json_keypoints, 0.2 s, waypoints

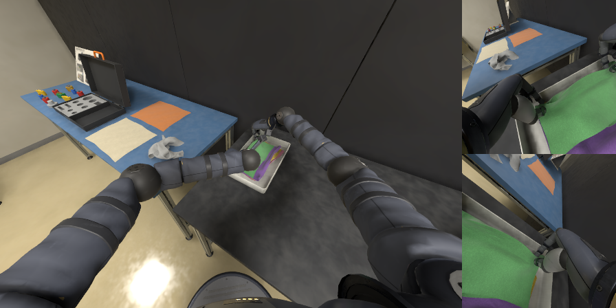R 738 -242 45, 13 -7 -99, 73 68 5, 0, tips 10 39 124, 17 52 125, 6 44 67, -10 42 58, -21 40 53. L 593 -106 42, 29 -25 -93, -75 -66 -6, 0, tips 13 -31 123, 17 -49 124, 7 -44 68, -10 -41 60, -22 -41 53. Base. Head -8 46. Camera 130 -12 582, 69 -10 -72, -14 -99 0
{"right": {"points": [721.9, -234.5, 163.7, 730.5, -249.2, 44.5, 745.0, -235.6, 45.5], "thumb": [10.0, 39.1, 124.3], "index": [16.8, 52.2, 124.8], "middle": [6.4, 43.5, 67.1], "ring": [-10.2, 41.9, 58.2], "little": [-21.3, 40.1, 53.1]}, "left": {"points": [558.9, -76.6, 153.0, 585.9, -112.8, 41.4, 600.9, -99.6, 42.5], "thumb": [13.5, -31.1, 123.5], "index": [17.3, -48.7, 124.2], "middle": [6.6, -43.7, 67.5], "ring": [-9.8, -41.1, 59.6], "little": [-21.7, -41.4, 52.5]}, "base": [0.0, 0.0, 0.000], "head": [-0.141, 0.802]}

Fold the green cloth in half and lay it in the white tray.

{"right": {"points": [722.2, -233.7, 165.5, 724.8, -254.0, 45.8, 751.4, -229.0, 47.7], "thumb": [16.0, 24.1, 123.3], "index": [14.8, 70.2, 124.8], "middle": [6.4, 44.6, 72.1], "ring": [-10.3, 40.7, 64.7], "little": [-20.7, 39.4, 59.4]}, "left": {"points": [560.4, -74.9, 154.8, 581.4, -116.4, 42.7, 608.2, -92.6, 44.7], "thumb": [15.1, -25.8, 124.7], "index": [14.3, -70.7, 125.2], "middle": [6.6, -43.7, 73.5], "ring": [-9.9, -40.6, 62.7], "little": [-21.0, -38.9, 58.4]}}
